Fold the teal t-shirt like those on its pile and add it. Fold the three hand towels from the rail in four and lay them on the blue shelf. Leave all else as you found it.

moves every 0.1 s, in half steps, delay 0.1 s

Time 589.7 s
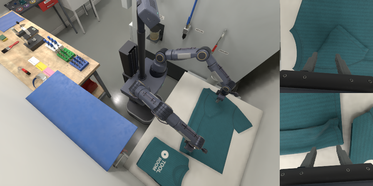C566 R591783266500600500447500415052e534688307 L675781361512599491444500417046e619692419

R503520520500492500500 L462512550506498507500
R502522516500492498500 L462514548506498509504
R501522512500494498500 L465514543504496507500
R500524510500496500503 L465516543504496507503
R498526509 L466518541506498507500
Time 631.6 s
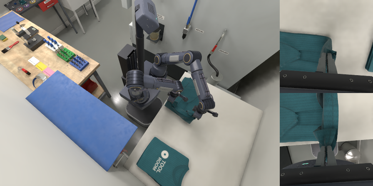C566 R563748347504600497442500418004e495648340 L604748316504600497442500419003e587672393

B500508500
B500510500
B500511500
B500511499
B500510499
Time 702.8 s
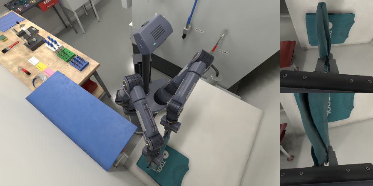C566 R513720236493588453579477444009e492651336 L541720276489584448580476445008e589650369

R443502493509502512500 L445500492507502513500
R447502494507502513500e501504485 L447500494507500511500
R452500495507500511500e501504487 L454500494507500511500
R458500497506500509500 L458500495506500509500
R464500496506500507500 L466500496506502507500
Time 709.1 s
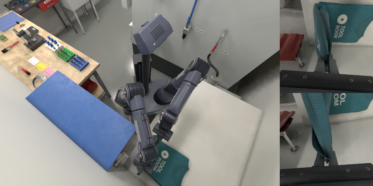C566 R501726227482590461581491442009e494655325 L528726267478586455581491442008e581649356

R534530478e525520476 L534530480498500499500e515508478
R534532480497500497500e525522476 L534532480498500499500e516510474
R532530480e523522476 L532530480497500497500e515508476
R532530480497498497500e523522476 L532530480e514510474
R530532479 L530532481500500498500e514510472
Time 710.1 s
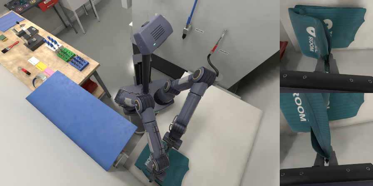C566 R519743215486590458580485442009e507667312 L546743255482586452580485443008e588653344

R530534481498500499500 L530534481
R530534481497500497500 L530534481497500497500
R530534481 L530534481
R528534481499500496500 L528534481
R528534481497500497500 L530534481498500499500
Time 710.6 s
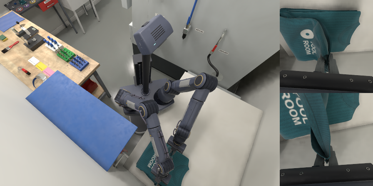C566 R527752210488589457580483443009e512674307 L554752250483585451580483443008e590657337

R530534481 L531534483497500497500
R531536483 L529536483
R529536483499500496500 L531536483
R529536483497500497500 L528536481497500497500
R526536481497500497500 L529536483
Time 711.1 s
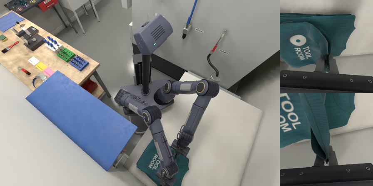C566 R535762204490589456580481443009e517684301 L562762244484585450580481443008e592661330

R529538483 L527538483497500497500
R525536484497500497500 L529538483
R525538486497498497500 L525536484497500497500
R524536486497498497500 L524534486
R521534485497500497500 L520534487497500497500
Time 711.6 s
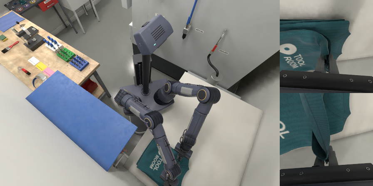C566 R542772200492588454579478443009e520693296 L570772239486584448579478443008e594666323

R520530487497500497500 L520530487
R514526491497500497500e512536489 L514526491497500497500
R511522493 L513522493
R509516496 L509518496499500496500
R505512497500500498500 L508512498
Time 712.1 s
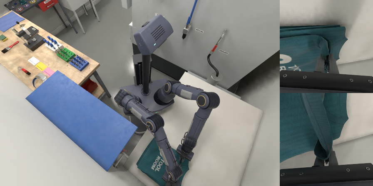C566 R547780196494588452579475444009e522702293 L574780236488584447579475444008e594671317

R504506499 L502506500
R500502500 L502502500
hold
hold
hold
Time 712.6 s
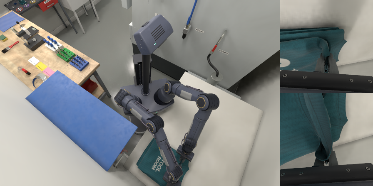C566 R548782196494588452579474444009e522704292 L576782236489584447579475444008e594672316

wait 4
R496498501498500500505 L499498502498500500506
hold
L500498502500500498500
hold
L496498501500500500497
hold
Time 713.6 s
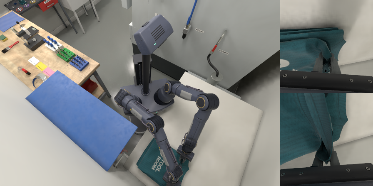C566 R548782195494587452579474444014e522704292 L576782236489584446579474444015e594672316

hold
L499500502500500498496
R499498502500500498507 L498500500500500498508
L498498500
R500500500500500498514 L500498500500500500516
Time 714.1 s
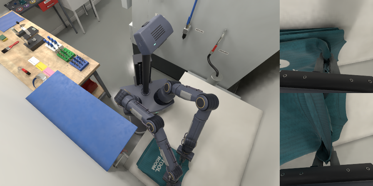C566 R548782195495587452579474444014e522704292 L576782235489584446579474444012e593672315

R502500500 L502498500498500499500
R503500497500500498509 L503500497497500497525
R507498494497500497500 L505500495497500497500
R509498494495500495511 L509498494497500495511
R511498493494500493500 L513498493494500493500
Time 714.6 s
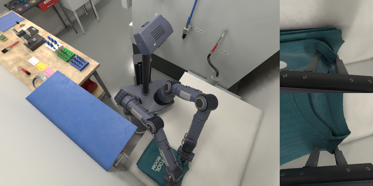C566 R550782194496587451578472444044e522705292 L577782234491583445578472444043e592672315

R512498491494500491507 L512498491494500491508
R515498486493500487500 L518500488491500490500
R521498485490500484504 L521498485491500486503
R525496484488500482500 L525496484488500482500
R527494483486500483503 L525494482488498482503
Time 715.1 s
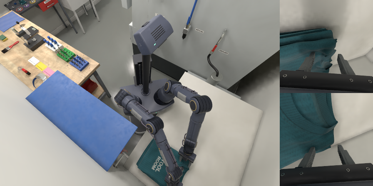C566 R554782191505583445574460447059e522706291 L582782231499580440575461446058e583671312

R525494484488500484500 L525494482488498482500
R525494484488500484500 L525494482488500482500
R523494484488500484500 L525496484488500484500
R523494484488500484500 L523494484488500484500
R521494485488500484500 L523494484488500484500
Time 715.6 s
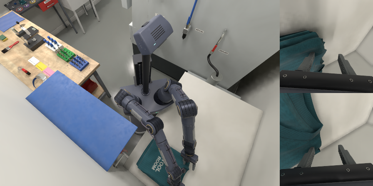C566 R561781186516575436568445451062e522707290 L589781226510572432568445452061e565673307

R520492487491500486500 L521492485488500484500
R518490488491500486500 L522490487491498486500
R520486487489500486500 L518486488491500486500
R514482491491500490500 L514482491491500490500e459520493
R509478496494500493500 L509478496494500493500e467512498
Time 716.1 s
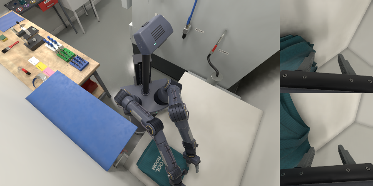C566 R567779182525567430560433457062e522709290 L594779222518564425560433457061e553679303

R504472499 L504474501e479500505
R501468504 L501468504e494486512
R499464504 L499464504e506476517
R497460505 L499460502e515470521
R497460505 L499460502e518470523
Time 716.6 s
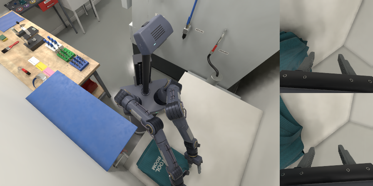C566 R568772182526565429559431458062e521706290 L595772222520563424559431458061e548677305

R499462504 L497462503e518472523
R499468504 L497470505e514478517
R499478502 L499480504e511486512
R497488503 L499488502e507494504
Le504498501
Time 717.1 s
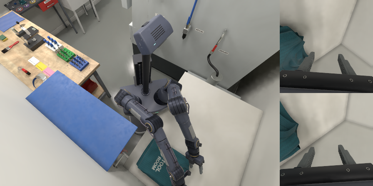C566 R568764182526565429559431458062e520701292 L595765223520563425559431458061e552671310

hold
hold
B498500500
B490500499
B477501498
R497494507 B462502496
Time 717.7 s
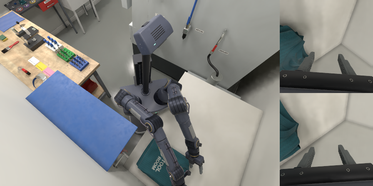C566 R567764183526566429559431458062e520701293 L595765223520563425559431458061e552670312

L498494509498500499500 B451502495
B441502494
B436502494
B436503494
B437503494
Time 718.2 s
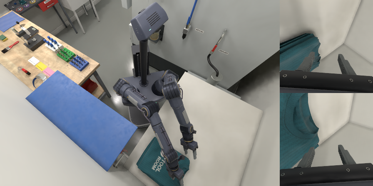C566 R560764208525565428558431457062e515700319 L588764248519562424558430457061e545671337

L500500500 B442502495
B451502496
B462501497
B475501497
B488501497
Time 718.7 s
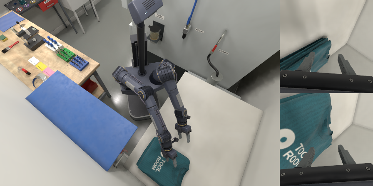C566 R553764234524565428557431456062e510701345 L582764274517562423557430456061e541671363

B491503489
B483507473
B470513455
B460517442
B454520434
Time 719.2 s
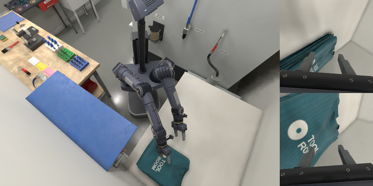C566 R540765240518566427554431452062e505701355 L572765277512562423554431452061e538671370

B454520433
B458519437
B465515448
B476510465
B489505483
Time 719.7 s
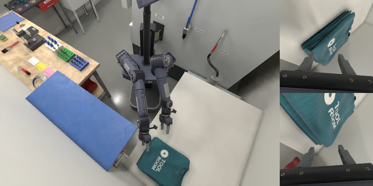C566 R505764260502565424542431442062e496701379 L544764289495562422542430442061e531671387

hold
hold
hold
hold
hold
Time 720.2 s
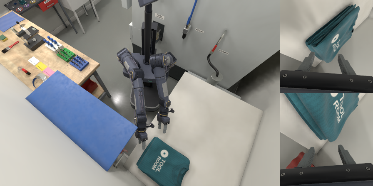C566 R501764262500565424540431440062e495701382 L541765290492562422540430440061e530671389

hold
hold
R493498506 L499494502500502498500
R486496509498500499500 L497490505501506498500
R475492516495500495500 L494482508501510496500
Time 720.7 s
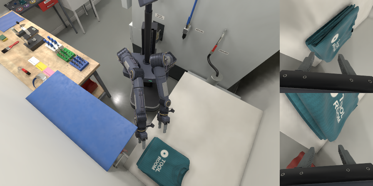C566 R500764263500565424540431440062e495701382 L541764291492562422539430440061e530671389

R464492521494502493500 L492476508502514491500
R451490526492502492500 L488468509504520489500
R445490529492502492497 L490462509503522487497
R438488533490500492500 L490458509501522487500
R434488536489500490500 L485456508501520485500
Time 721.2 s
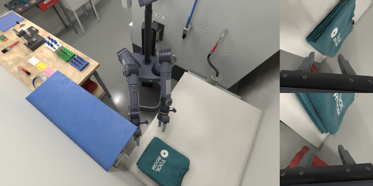C566 R489762269503560420535425444062e487690384 L539757292486565425523429434061e542664391

R434490536491500490500 L484456504501518485500
R434490536492498492500 L486452501499516486500
R438488533492498492500 L490452500497512488500
R440488533492498492500 L484456502497510488500
R444490532492498494500 L479462499497508488500
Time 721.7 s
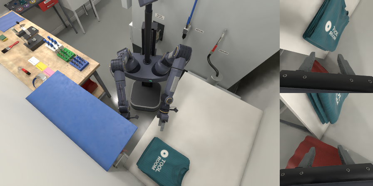C566 R473759277508553415529418451059e463680387 L536745292484566427505427432058e568659393

R447492529495498495496 L483466496495504489496
R451492528495498495500 L482468492494502491500
R454492525493500496495 L480470492492500492495
R460492524493500496500e434506517 L479474490490500492500
R462492523493500497500 L479478489488498493500
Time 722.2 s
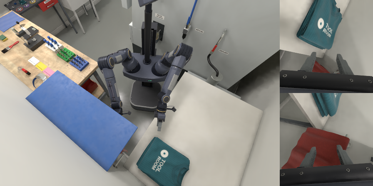C566 R460758284510547413526414456054e443678392 L531737290488564424496423436053e569659394

R462492521493500497500 L476482487488498493500
R468494520493502497500 L474484486488498494500e451502499
R470494519493504496497 L472488484486498495500e446506498
R474494519493504497500 L468490485485498495497
R472496519491506498500 L465494483485498497500
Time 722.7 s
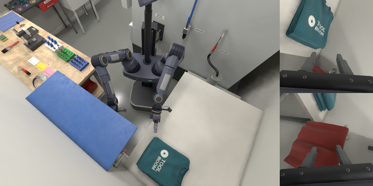C566 R451756289510542410522411461051e431678397 L524733286492556417493417444053e558659395

R475492516491508498500 L461498484485500497500
R477494516489510496500 L457504483484504500500
R479494515489512496500 L453506484482506500500
R481496515487514497497 L449510483480508503500
R483492514485518497500 L443514483481512505497
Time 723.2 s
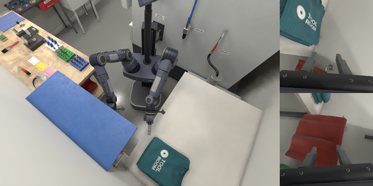C566 R445755292503533406517407468051e428678399 L513734281491544410491410457050e549662391

R483492514485520497500 L439520484479516505500
R485492514483522496500 L433522485479518507500
R484492512483524496500 L427526486478522509500
R484494512481526496500 L425528487478526509500
R486492511481526496500 L427532488478528511500
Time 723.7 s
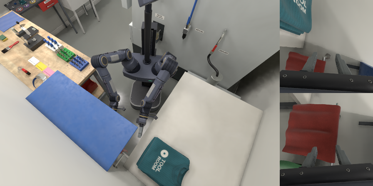C566 R440754295486520403509403479048e431679397 L496740276475526407491403476047e549673379

R489492513480526494497e511524475 L426532491480530511497
R488492511481526496500e509524475 L433530493480530511500
R488492511483526496500 L436528497482528510500
R492492508485522497500 L448526496486524509500
R496494507487518497500 L454520498488522509500
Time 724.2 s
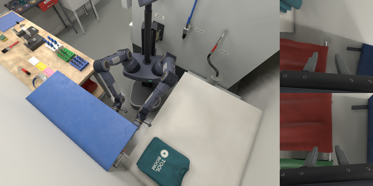C566 R436752298465505406502400494045e434684391 L478748273451507413497400494044e550691365

R497496505489512498500 L469514499491516506500
R499496504493508497500 L482510500493512504500
L492502502
L499500502
R500498502
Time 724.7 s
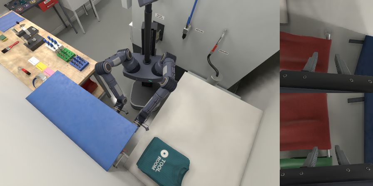C566 R436752298457500409500400500045e436686388 L472752273442500418500400500044e551701361

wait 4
R502498501
hold
hold
hold
R499498496 L498498499
R494498491 L494496491
R488498482 L488496482
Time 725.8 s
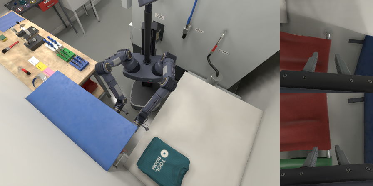C566 R436751297458500409500400500045e436687388 L471751272442500418500400500044e550701361

R482498475 L484498475
R481496470 L481498472
R481496470 L481496470
R479496470 L478496468
R479496470 L479498470
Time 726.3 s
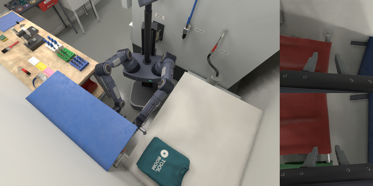C566 R431751290458500409500400500045e436688387 L466751264442500418500400500044e547706359

R481498470 L481496472
R481498472 L483494473
R484498477e492518494 L484496477
R487494480 L487498480
R493496487 L493496487
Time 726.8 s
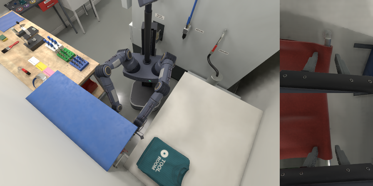C566 R426751282457500410500400500045e435692385 L461751257442500418500400500044e541715359

R496496493 L496498493
R498500499
R500498500
hold
hold
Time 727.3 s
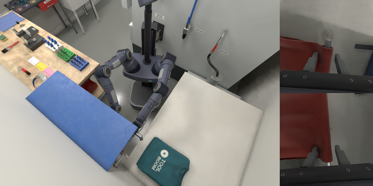C566 R424751280458500409500400500045e434693385 L460751255442500418500400500044e539718359

hold
hold
L501496504
hold
hold
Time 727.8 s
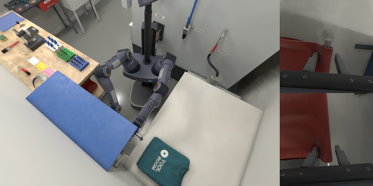C566 R425751280458500409500400500045e434693385 L460751255442500418500400500044e539718359

hold
R500498502
hold
hold
hold
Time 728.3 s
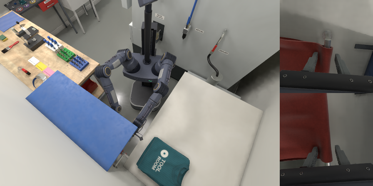C566 R424751280458500409500400500045e434693385 L460751255442500418500400500044e539717359

hold
hold
R502498501500500500496 L503498503500500500496
hold
hold
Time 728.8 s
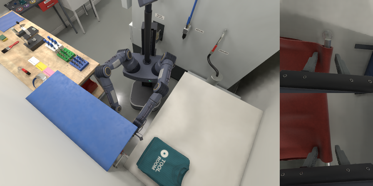C566 R425751280458500409500400500045e434693385 L460751255442500418500400500044e539717359

R501498504500500500496
L500496502500500500496
R500498502500500500496
L501498504500500500496
hold
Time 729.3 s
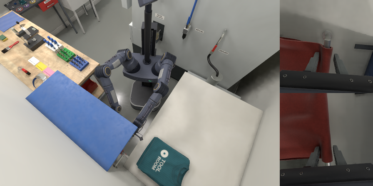C566 R424751280458501409499400500034e434693385 L460751255442500418500400500034e539717359

hold
R503496503498500500496 L502496501500500500496
hold
R500498502500500500496 L503498503498500500496
R500498502 L501498504
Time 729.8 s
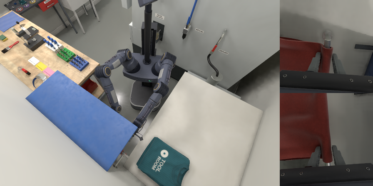C566 R425751281458500409500400500026e434693385 L460751255442500418500400500026e539717359

R500498502500500500497 L501498504500500500497
hold
hold
R500498502500500500496 L501498504500500500496
hold
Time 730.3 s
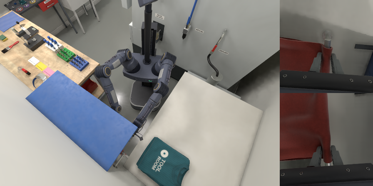C566 R424751280458500409499400500022e434693385 L460751255442500418500400500022e539717359

R502498501500500500496 L501498504500500500496
hold
hold
hold
hold
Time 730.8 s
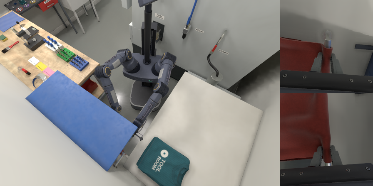C566 R424751280457500410499400500021e434693385 L460751255442500418500400500021e539717359

hold
hold
R503498503 L503496503
R503498505 L503496505
R506498507 L506496509
R506498509 L507496511
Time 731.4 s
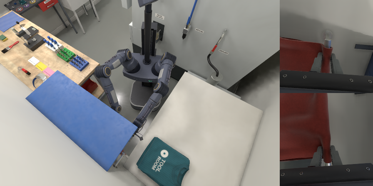C566 R425751280458500409499400500021e434693385 L460751255442501418500400500021e539717359

R509498512 L507496511e498494500
R509498512 L509496510e498494500
R507498511500500502506 L509496510
R506498509 L509496510498500500496
R506496509500500500506 L508496508
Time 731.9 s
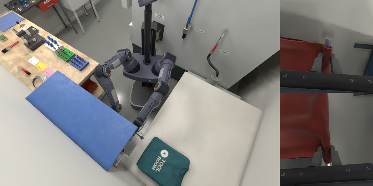C566 R426751282458500409500400500019e434692385 L462751257442501418500400500019e540714359

R504496507500500500506 L506496507500500500496
R504496507500500500506 L506498507
R504496507498500500506 L506498509
R504496507498500500506 L506498509
R506498507500500500506 L506498509
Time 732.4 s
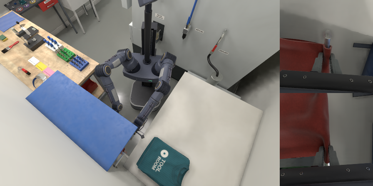C566 R427751284458500409500400500011e435691386 L463751259442501418499400500017e541712359

R506498509500500500506 L507498511500500500496
R509500510500500500506 L507498511
R509500510500500500506 L509498510498500500497
R506498509 L506498509
R506498509 L506498509
